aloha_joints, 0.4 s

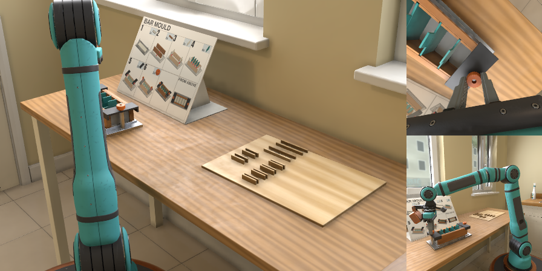R joints -73 9 98 0 73 13, 254 649 877, 0 0 -100, -87 49 0, 26. Camera -245 -1209 1561, 41 80 -43, 88 -47 -3
[-1.281, 0.155, 1.713, 0.002, 1.269, 0.220, 0.24]

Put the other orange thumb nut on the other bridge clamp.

[-1.281, 0.153, 1.718, 0.000, 1.265, 1.242, 0.00]
